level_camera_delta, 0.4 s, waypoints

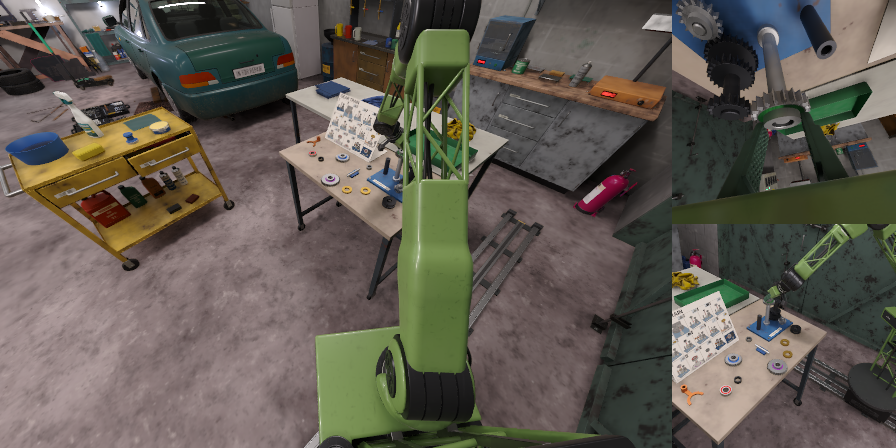R 335 601 985, 55 77 34, -53 0 85, 42. Base. Camera 793, 0 76 65, 100 0 0

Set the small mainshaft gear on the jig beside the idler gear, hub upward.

R500550500500499500489 B500500500
